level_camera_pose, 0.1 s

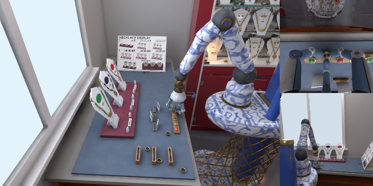R 221 715 887, 1 100 0, -56 0 -83, 22, tips 0 -19 132, 17 10 133, -16 10 133. Base. Camera 1602, 0 55 84, 100 1 0
R555679472501600500444500417022t500500500i500500500m500500500 B500500500

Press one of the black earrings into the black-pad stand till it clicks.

R555679472501600500444500417014t500502500i496498500m504497500
